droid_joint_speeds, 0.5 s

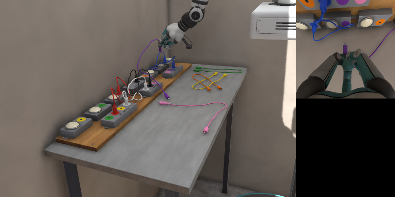R joints 32 47 113 -41 -33 -19, 639 -259 168, 75 -6 -65, 57 55 61, 17, tips 0 19 116, -3 3 131, 3 9 144, 15 -15 90, -12 -1 145. Torso joints 884. Base. Camera 79 1074 473, 41 -83 -38, -91 -42 -5

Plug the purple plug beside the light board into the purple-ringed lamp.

[0.00, 0.01, 0.00, 0.00, -0.01, 0.00, 0.88, 0.000, 0.000, 0.000, 0.000, 0.000, 0.000, 0.000, 0.000, 0.000, 0.000, 0.000, 0.000, 0.000, 0.000, 0.000, 0.000, 0.000, 0.000, 0.000]
